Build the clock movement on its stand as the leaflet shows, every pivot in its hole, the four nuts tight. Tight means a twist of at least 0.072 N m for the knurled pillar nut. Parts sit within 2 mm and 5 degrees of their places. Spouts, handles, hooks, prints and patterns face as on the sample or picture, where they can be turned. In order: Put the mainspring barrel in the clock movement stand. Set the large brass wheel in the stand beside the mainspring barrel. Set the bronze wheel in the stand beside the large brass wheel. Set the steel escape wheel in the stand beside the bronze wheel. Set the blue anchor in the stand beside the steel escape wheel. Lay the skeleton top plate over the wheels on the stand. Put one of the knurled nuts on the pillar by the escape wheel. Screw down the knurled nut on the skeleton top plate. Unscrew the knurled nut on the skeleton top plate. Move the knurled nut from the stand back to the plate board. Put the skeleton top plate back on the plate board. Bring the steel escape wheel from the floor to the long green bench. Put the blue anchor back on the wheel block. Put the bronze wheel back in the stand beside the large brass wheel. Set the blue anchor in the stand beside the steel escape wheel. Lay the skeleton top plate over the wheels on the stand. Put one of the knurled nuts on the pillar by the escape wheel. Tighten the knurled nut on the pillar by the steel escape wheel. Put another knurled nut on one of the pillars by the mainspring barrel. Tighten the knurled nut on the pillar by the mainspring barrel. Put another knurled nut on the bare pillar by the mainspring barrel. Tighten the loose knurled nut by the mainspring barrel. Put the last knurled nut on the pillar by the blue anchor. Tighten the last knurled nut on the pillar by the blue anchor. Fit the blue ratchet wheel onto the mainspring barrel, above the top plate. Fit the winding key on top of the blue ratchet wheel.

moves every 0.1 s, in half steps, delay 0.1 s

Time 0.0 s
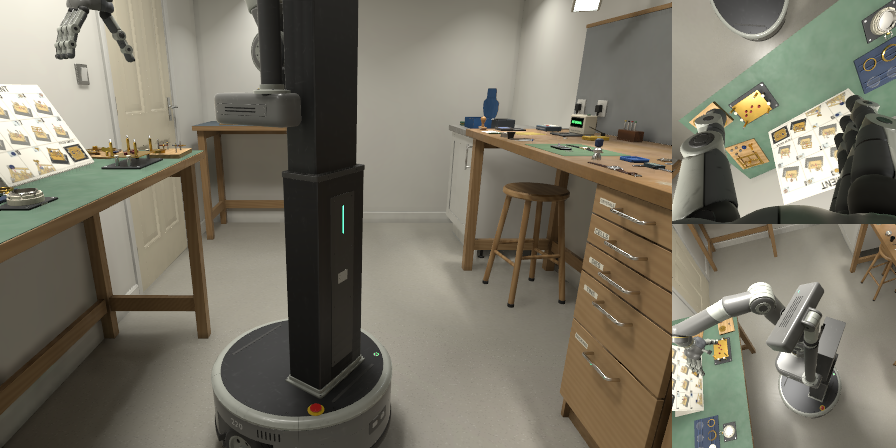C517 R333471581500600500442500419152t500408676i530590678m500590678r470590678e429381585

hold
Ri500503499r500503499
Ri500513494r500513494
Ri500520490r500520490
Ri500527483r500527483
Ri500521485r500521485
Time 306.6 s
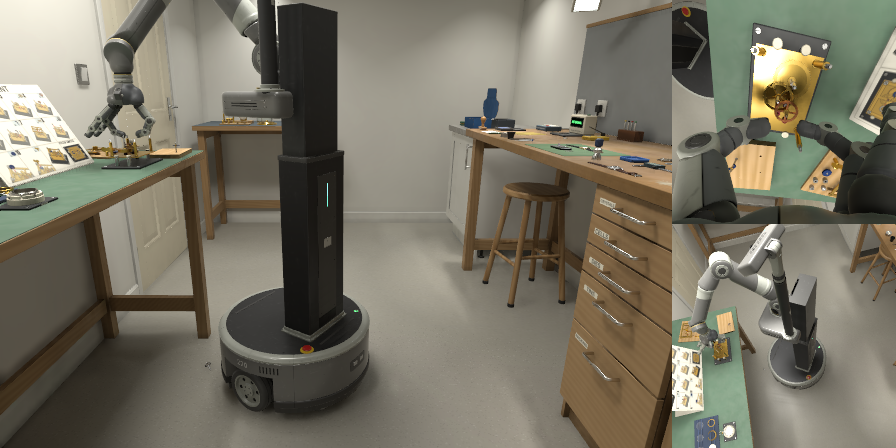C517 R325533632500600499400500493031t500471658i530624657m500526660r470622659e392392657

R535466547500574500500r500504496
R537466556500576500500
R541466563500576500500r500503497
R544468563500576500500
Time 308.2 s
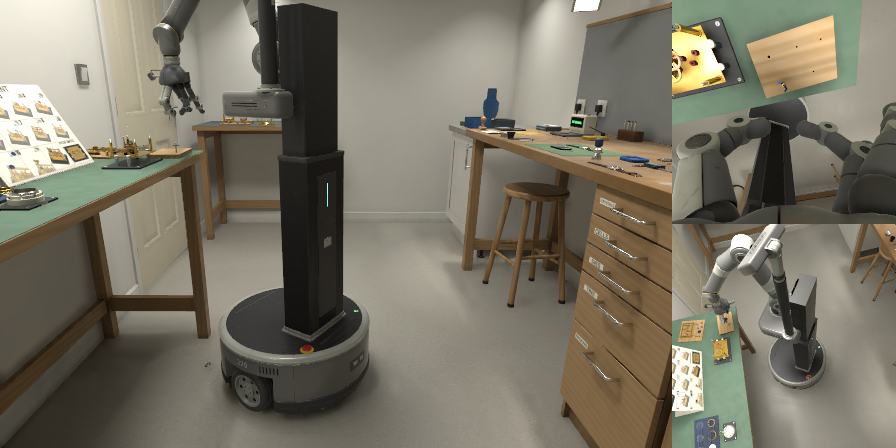C517 R352520671501600503527497596031t500471658i530624657m500526660r470618663e418378655

Rr500503497
hold
Rr500505496
Rr500506495 B494500500
Rr500505496 B483500500
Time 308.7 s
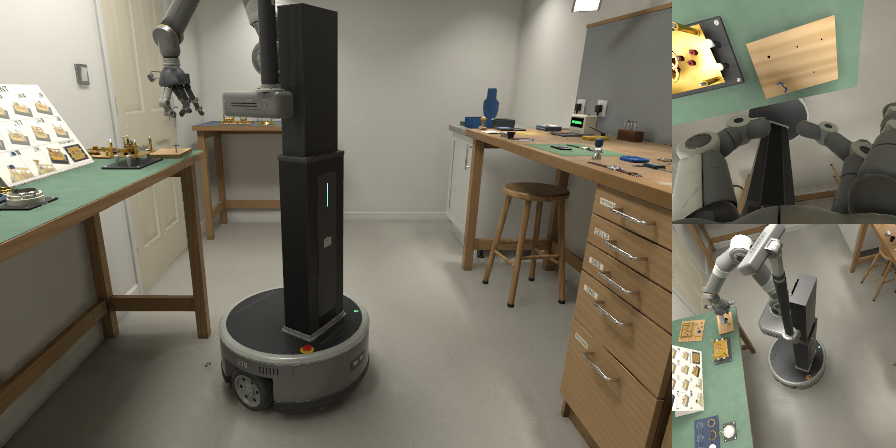C517 R352520671501600503526497596031t500471658i530624657m500526660r470617664e419378655

Rr500505496 B472500500
Rr500505496 B461500500
Rr500505496 B452500499
B445500499
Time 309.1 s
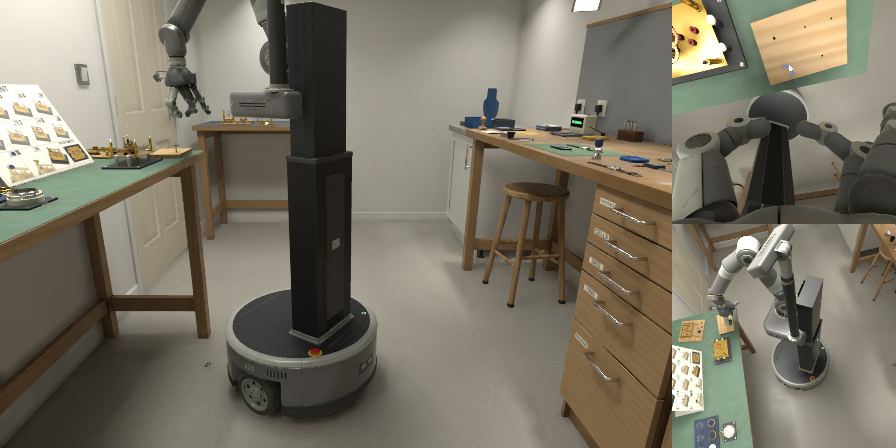C517 R364520664501600503526497596031t500471658i530624657m500526660r470622659e432379646

B440500499
Rr500502498 B437500499
B436500499
B437500500
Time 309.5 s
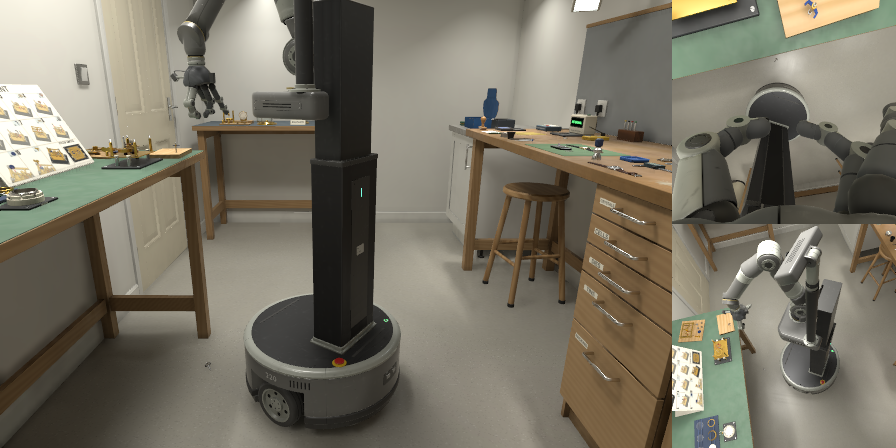C517 R387520649501600503527497596031t500471658i530624657m500526660r470623659e455378630

B441500500
B446500499
B454500499
B463500500
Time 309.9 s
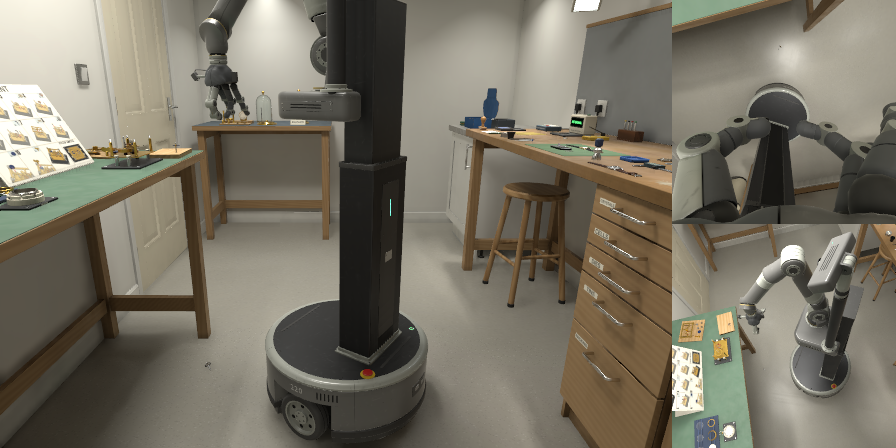C517 R408520635501600503527497596031t500471658i530624657m500526660r470623659e475378617

B473500500
B485500500
hold
hold
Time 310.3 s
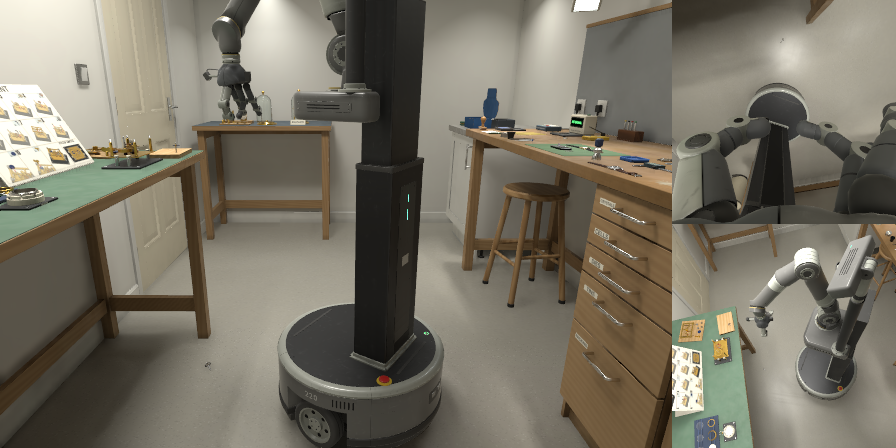C517 R417520629500600503527497596031t500471658i530624657m500526660r470623659e482378613

hold
hold
hold
R500502500
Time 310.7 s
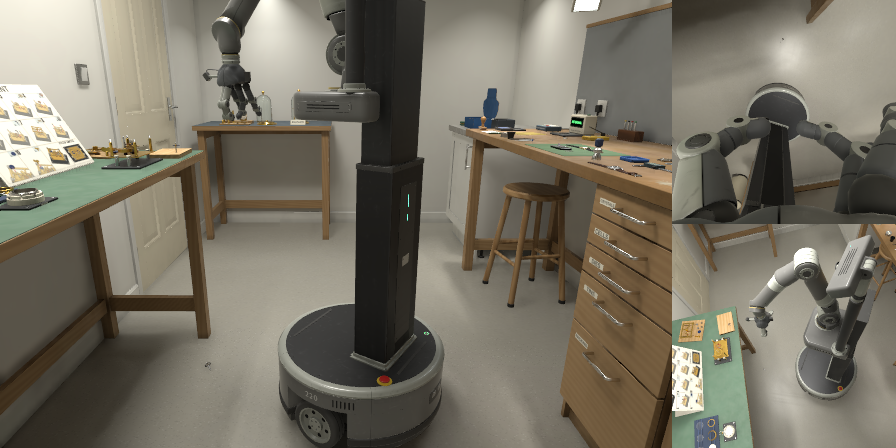C517 R416520629501600503527497596031t500471658i530624657m500526660r470623659e482378613

R500508500e500508500
R500514500e500516500
R500520500e501522499
R500526500e501528499
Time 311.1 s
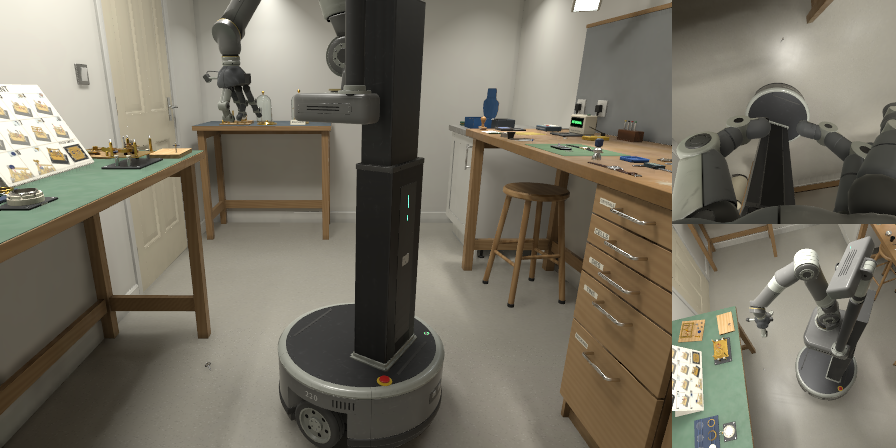C517 R416522630501600503527497596031t500471658i530624657m500526660r470623659e482381613

R500534500e501534501
R500538500e501538501
R500544500e497540500
R501548501e493542501
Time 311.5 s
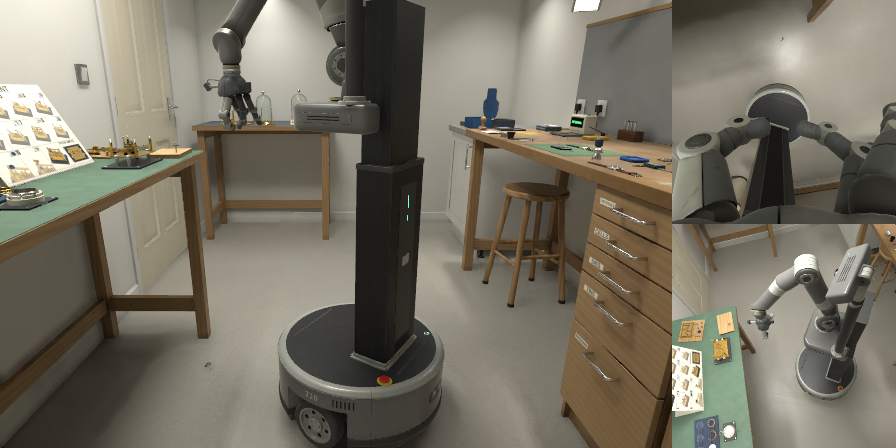C517 R416530629501600503527497596031t500471658i530624657m500526660r470623659e481390613

R500546500e496540501
R500542500e497540500
R500538500e500540500
R500538500e503540500
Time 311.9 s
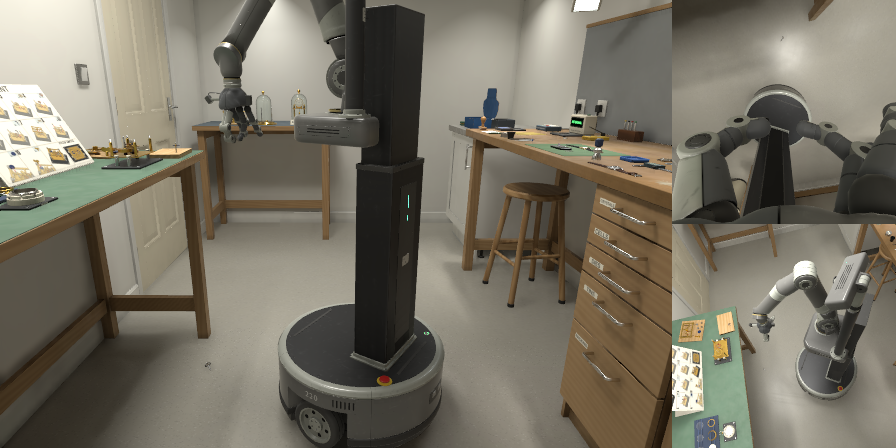C517 R416540630501600503527497596031t500471658i530624657m500526660r470623659e480399613

R500542500e500542500
R500542500e499542499
R500538500e501540499
R500538500e501540501
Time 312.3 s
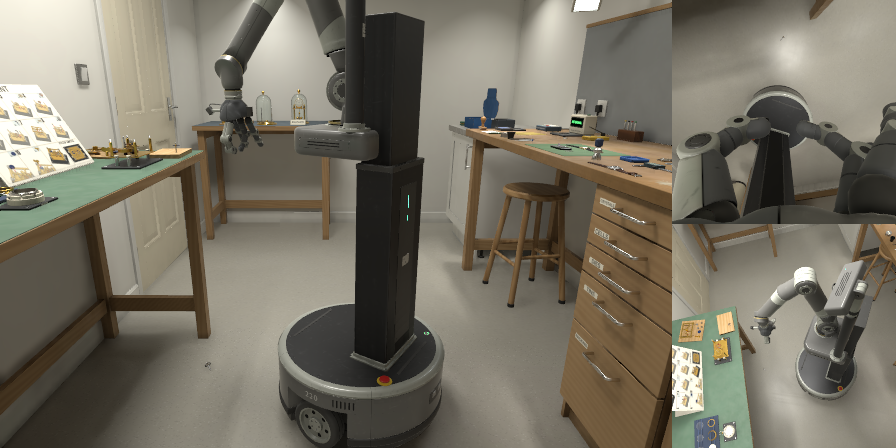C517 R416550629501600503527497596031t500471658i530624657m500526660r470623659e480408613

R500538500e501540501
R500542500e500540500
R500540500e500540500
R501538501e501540499
